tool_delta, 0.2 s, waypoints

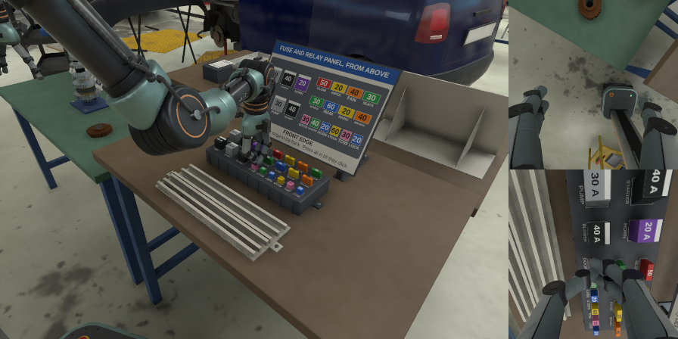R 8 501 736, 1 100 0, 68 -1 74, 0, tips 0 0 143, 12 2 145, -12 3 145. L -729 358 994, 0 100 0, 96 0 -29, 126, tips 0 75 145, 12 -74 147, -12 -74 147. Base. Camera 1442, 1 59 81, 100 -1 0

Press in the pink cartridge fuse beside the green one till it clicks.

R500500470500500502501t500487501i500514501m500512501 L500500500 B500500500
